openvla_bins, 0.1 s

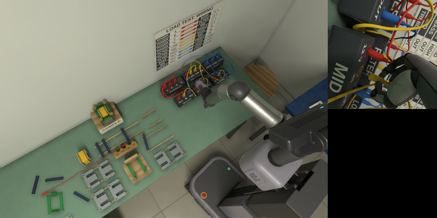R 245 -176 1443, 40 -51 76, -85 -51 11, 2, tips 14 28 90, 16 47 92, 5 38 53, -8 36 47. Base. Camera 1329, 1 -40 -92

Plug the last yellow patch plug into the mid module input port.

128 129 130 129 128 128 0 128 128 128 128 128 128 128 128 128 128 128 128 128 128 128
